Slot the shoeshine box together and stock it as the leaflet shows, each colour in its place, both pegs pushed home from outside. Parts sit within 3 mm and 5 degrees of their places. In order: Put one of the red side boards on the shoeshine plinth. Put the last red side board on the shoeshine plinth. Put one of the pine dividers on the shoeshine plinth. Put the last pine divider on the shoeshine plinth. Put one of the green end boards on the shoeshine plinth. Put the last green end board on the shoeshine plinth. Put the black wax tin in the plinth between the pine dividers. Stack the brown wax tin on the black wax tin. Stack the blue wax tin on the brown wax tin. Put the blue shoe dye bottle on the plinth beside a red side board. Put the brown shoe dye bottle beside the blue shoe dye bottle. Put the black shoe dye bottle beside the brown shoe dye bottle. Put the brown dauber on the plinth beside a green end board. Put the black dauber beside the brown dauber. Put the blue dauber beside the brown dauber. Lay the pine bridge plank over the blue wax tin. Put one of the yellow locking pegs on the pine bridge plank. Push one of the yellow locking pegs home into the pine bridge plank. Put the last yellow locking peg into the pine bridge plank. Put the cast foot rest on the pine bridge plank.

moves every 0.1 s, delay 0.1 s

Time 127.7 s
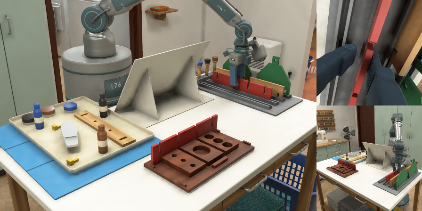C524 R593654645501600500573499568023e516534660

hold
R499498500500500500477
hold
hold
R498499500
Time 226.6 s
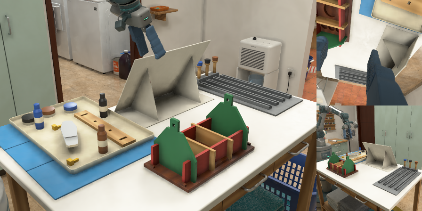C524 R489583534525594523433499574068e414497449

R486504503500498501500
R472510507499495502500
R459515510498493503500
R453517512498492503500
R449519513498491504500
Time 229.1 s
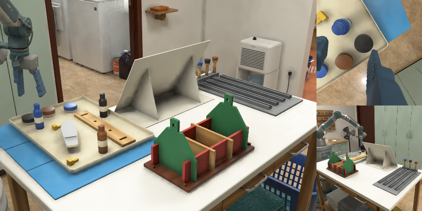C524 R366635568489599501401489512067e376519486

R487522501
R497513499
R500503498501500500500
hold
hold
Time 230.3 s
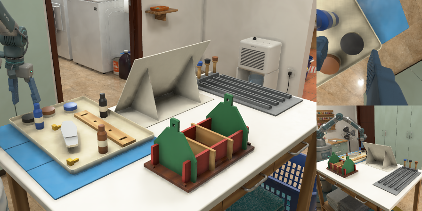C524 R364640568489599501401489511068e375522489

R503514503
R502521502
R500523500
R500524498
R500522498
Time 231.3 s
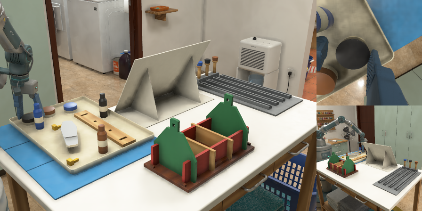C524 R366657569489599501401489511068e375532495

R500499499500500500460
R500499498500500500460
R500498498500500500460
R500498499500500500460
R500498499500500500490
R500498498501500500490
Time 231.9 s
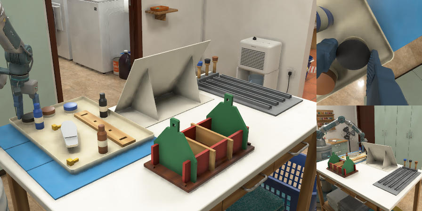C524 R366657569489599501401489511054e375532495

R500492498501500500490
R500482499
R501468499
R503454498
R507446496499501500500
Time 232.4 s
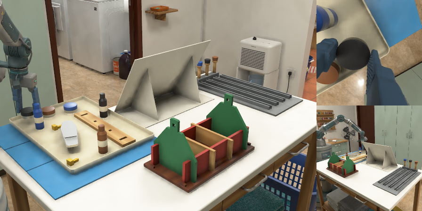C524 R366645569489599502401488511054e376525490

R513445493
R522450491500502500500
R532457487500503500500
R540467484499504500500
R547478482499504500500
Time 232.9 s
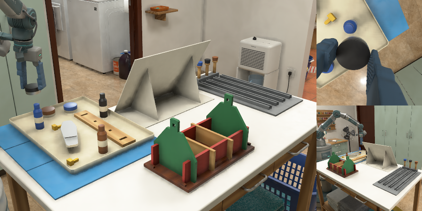C524 R380621564488599502402488516054e383511479

R550486481500504499500
R551489479500504499500
R551490479500504499500
R552491479499504500500
R552492479499503500500
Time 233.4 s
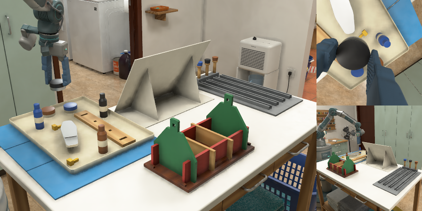C524 R408615554488599503403488523054e395506471

R552493479500502499500
R552493479500502499500
R551494479
R551497479500499500500
R551501478500496499500
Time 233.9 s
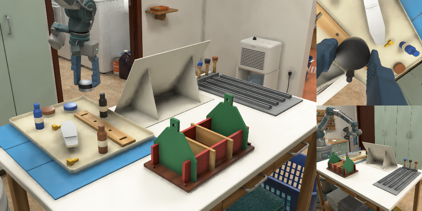C524 R435613544488599503404488525054e407505466

R551505477500496499500
R551508478499499499500
R551510479500504500500
R550511480500507500500
R551511480500508499500
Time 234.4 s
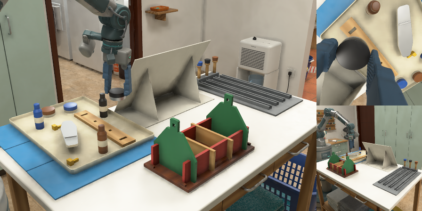C524 R463618534488599503404488527054e421510464

R551511480500509499500
R550511481500511499500
R550511482500511499500
R551512482500511499500
R551512481500512499500
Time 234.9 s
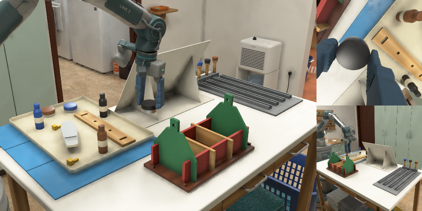C524 R491625524489599505411488544054e436519461

R550512481500513499500
R550511482500513499500
R550512482500513499500
R550514482500513499500
R544521484500512499500
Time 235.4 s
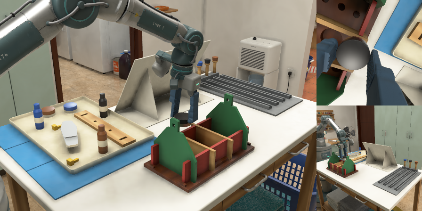C524 R519632515490599507424488564054e452535458

R535533488500509499500
R522538492500506498500
R509534496
R500521499
R497509500
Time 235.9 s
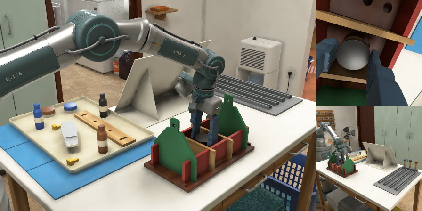C524 R530649511492599508431489571054e460551458

hold
hold
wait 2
R497499501
R496499501
hold
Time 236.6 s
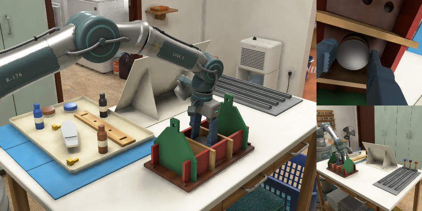C524 R529650512492599508431489571054e459551458

hold
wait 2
R498500498499500500500
hold
R498500499
R498501499
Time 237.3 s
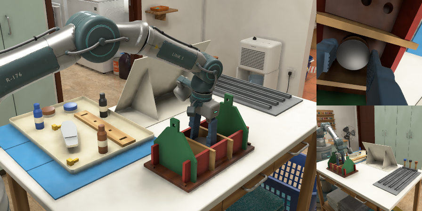C524 R529650511492599507431489571054e459551458

R498502499
R499503499
R499505500
R499507500
R498507500
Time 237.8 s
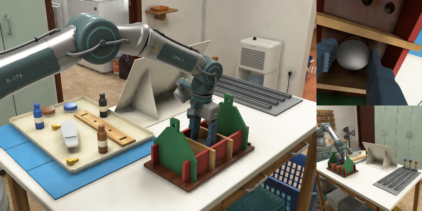C524 R529653511492599507431489571054e460553458

R498505499
R498502499
R499500499
R499499500
hold
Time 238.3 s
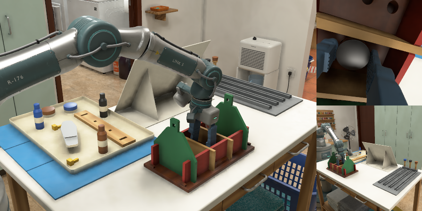C524 R529655511492599507431489571054e460554459

hold
R498499500500500500515
R498499499500500500509
hold
hold
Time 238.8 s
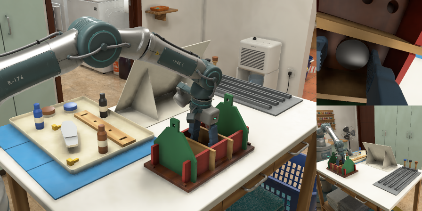C524 R529655511492599507431490571063e460554459

hold
R498496500
R498494501
R498489501
R497484500500500500505
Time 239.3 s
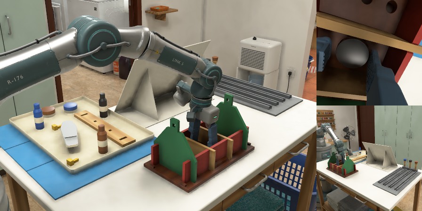C524 R529653512492599507431489571063e460553459

R493469501500499500500
R486458503500497500500
R471460507500494500500
R457473510499491500500
R449485513499488500500
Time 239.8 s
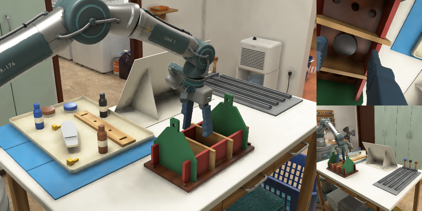C524 R518637514492599506425490565068e452536459

R447491514499487499500
R446494515499488499500
R446494516500488500500
R446495516500488500500
R447496517499488500500
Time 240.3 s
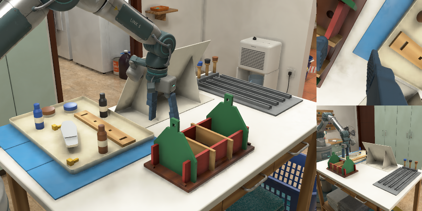C524 R487634523493600503411492545068e436520463

R447496518499488500500
R448497519500488500500
R448498519500488500500
R448499520500488500500
R449499521500489500500
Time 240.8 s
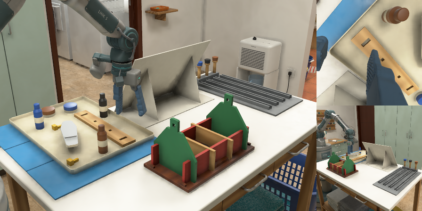C524 R462634533494600501404494526068e421514468

R450499522500489500500
R451501523500489500500
R451502523500489500500
R451503524500489500500
R451503525501488500500
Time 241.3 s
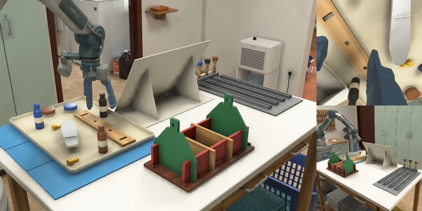C524 R435635546495600499400495505068e408514475

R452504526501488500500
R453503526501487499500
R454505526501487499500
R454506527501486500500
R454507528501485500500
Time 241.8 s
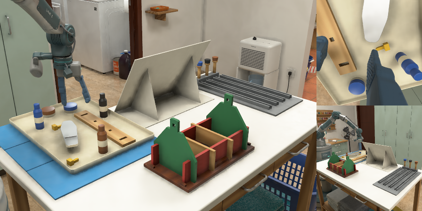C524 R409638560497600499402497481068e395519484

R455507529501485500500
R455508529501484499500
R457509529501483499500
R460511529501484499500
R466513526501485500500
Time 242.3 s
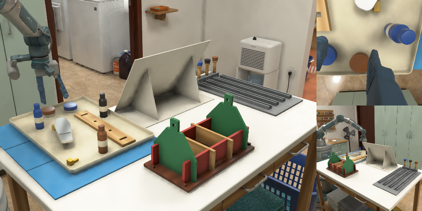C524 R386644576500600499412499453068e382532494

R478518516501490500500
R490519506501496500500
R497512501501499501500
hold
R500499498501500500500
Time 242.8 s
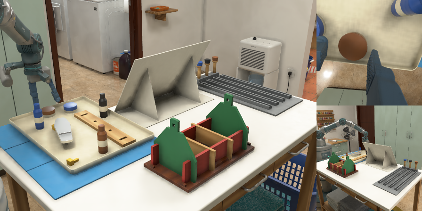C524 R379651581500600499417499444068e379540499

hold
hold
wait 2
R501498498
R502498498
R502498498
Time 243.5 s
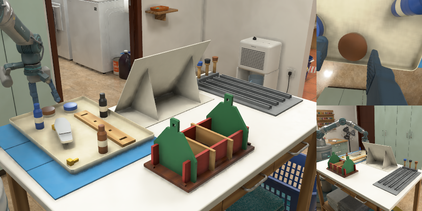C524 R380651581500600500417500444068e379539498

R501498498
hold
hold
R501502498
R501507498
R501512498
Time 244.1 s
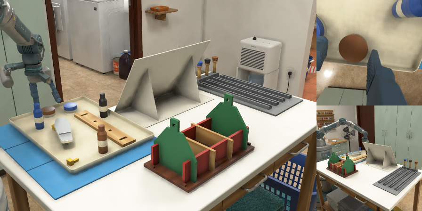C524 R380653581500600500417500445068e379540499

R501515499
R502512500
R502507500
R501502499
hold
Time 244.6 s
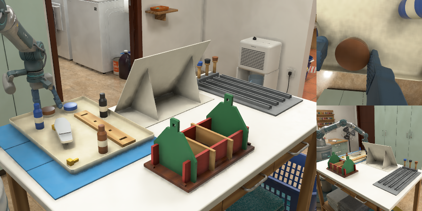C524 R381659581500600500417500445068e380544500

hold
R500499499501500500460
R500499499500500500460
R500498498500500500460
R500498498500500500460
R500498498500500500490
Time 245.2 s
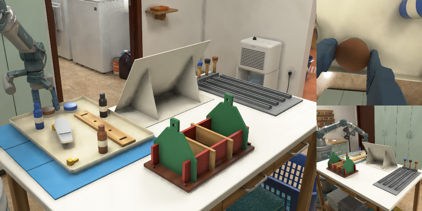C524 R381659581500600500417500445054e380544500

R500498499500500500490
R500492499501500500490
R500482499
R505474496500502500500
R514472491499505500500
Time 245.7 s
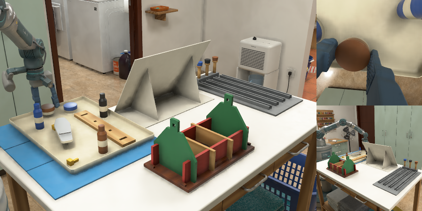C524 R382653581500600500416500445054e380540498

R527475485500508500500
R538479479500511500500
R546483475500514500500
R548485475500515500500
R547486475499514499500
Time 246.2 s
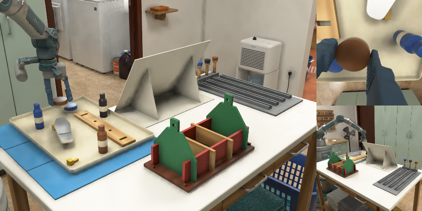C524 R402643571499600501406500465054e391527491

R547486475499513499500
R547486475500513499500
R548486474500513500500
R548487474499513500500
R548488474499512499500
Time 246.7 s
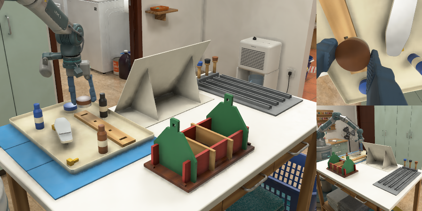C524 R428637558499600500401499488054e403520482

R548489475500511499500
R548489475500511499500
R548490474500510500500
R548491474500509499500
R549492474500508499500
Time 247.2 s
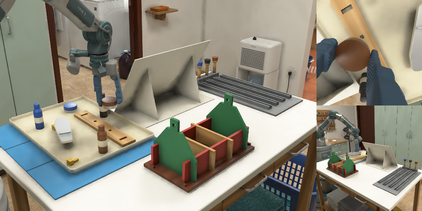C524 R454632546500600500400500508054e415517474

R549493474499508499500
R549495474499509500500
R549497475500510500500
R549499475500511499500
R549500475500512499500
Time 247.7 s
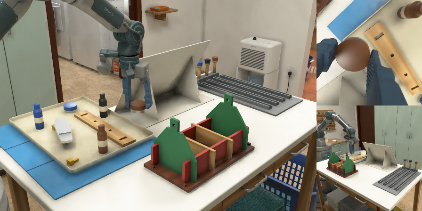C524 R481630533499600500403500525054e429519468

R549501475500513499500
R549502475500514499500
R549503476500515499500
R548504477500516499500
R549505477500516499500
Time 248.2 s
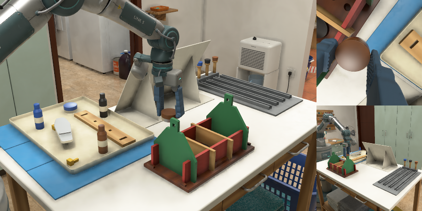C524 R507632521499600500413500550054e443528463

R549506477499517499500
R544513479499516499500
R536524483500514499500
R524531488500509499500
R510530495500504499500
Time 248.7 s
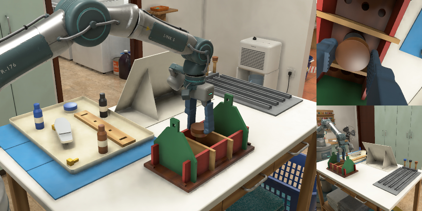C524 R529642511499600499429500571054e456546460

R501521499
R498508500
hold
hold
hold
R498499500
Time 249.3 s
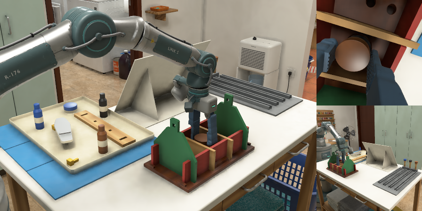C524 R530648511500600499430500571054e457549460

R497499500
R496499500
hold
hold
R499498500
hold
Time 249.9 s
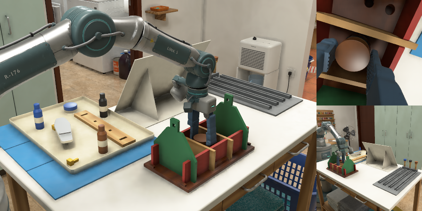C524 R529648511500600499430500571054e457548461

R498499500501501499500
R497500500502501498500
hold
R498499500
R499501500
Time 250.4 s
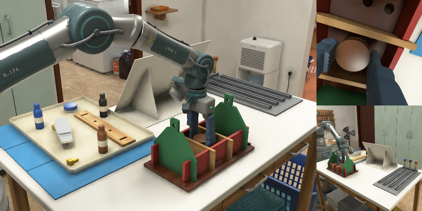C524 R529649511501600501431500572054e456546460

R499502500
R499502499
R499503499
hold
hold
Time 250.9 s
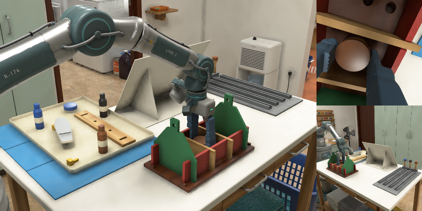C524 R529651511501600501431500572054e457548460

hold
R498499500500499500514
R498499500500499500509
hold
hold
R498498499
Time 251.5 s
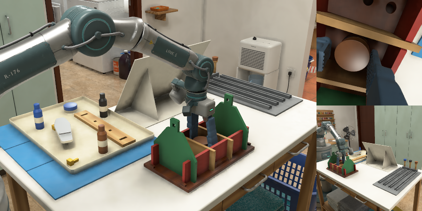C524 R529651511501600501430500571063e457548460

R498496500
R497491501
R498483501
R496473501500500500505
R491462502500498500500
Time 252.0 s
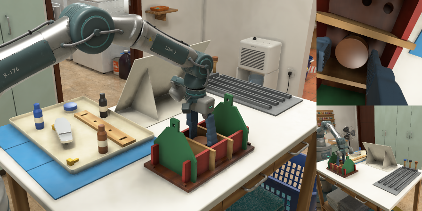C524 R528645512501600501430500571063e455544460

R481459506500494500500
R465470511500488500500
R453485516500484500500
R447495519499482500500
R446498520499482501500
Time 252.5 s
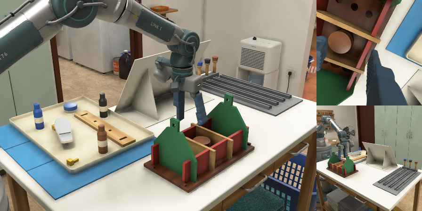C524 R513632517502600502418501557068e443527461

R447499521500481501500
R448498522500481501500
R448498523500481501500
R449498524500482501500
R450499525500482501500
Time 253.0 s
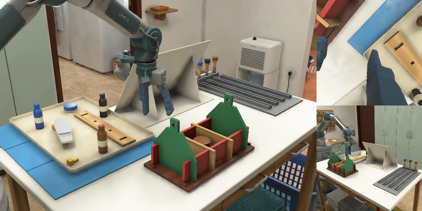C524 R485632529501600501403501525068e429519467

R450499526500481501500
R450499527500481501500
R452498528500481501500
R453498528500481501500
R453499529500482501500
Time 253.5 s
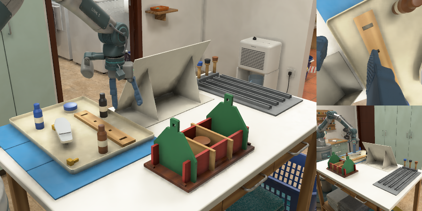C524 R458632544500600501401500490068e416517474

R454499531500482501500
R455499532500481500500
R456499533500481500500
R456498533501481501500
R457499534501482501500
